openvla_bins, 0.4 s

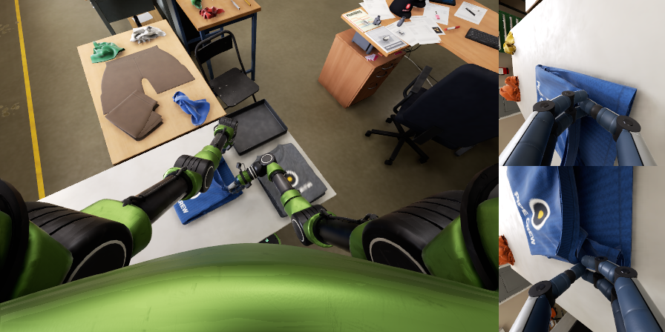R -85 121 942, -55 56 62, 71 -8 70, 0, tips 0 -3 145, 12 8 146, -12 5 146. L -192 -55 1022, -63 57 53, 61 -7 79, 0, tips 0 6 142, 12 -1 145, -12 4 144. Base. Head -1 66. Camera 980, 0 -40 -92

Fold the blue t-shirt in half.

130 127 130 126 127 127 0 128 128 128 128 128 128 128 128 128 130 127 129 126 125 128 0 128 128 128 128 128 128 128 128 128 128 128 128 128 128
